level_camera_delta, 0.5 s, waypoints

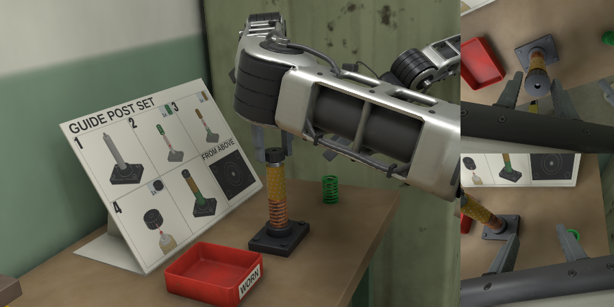R 173 310 915, -68 71 19, 27 0 96, 58. L 52 276 824, 0 100 0, 91 0 42, 44. Camera 454, -3 31 95, 100 9 0

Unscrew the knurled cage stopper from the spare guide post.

L500500500500374500456
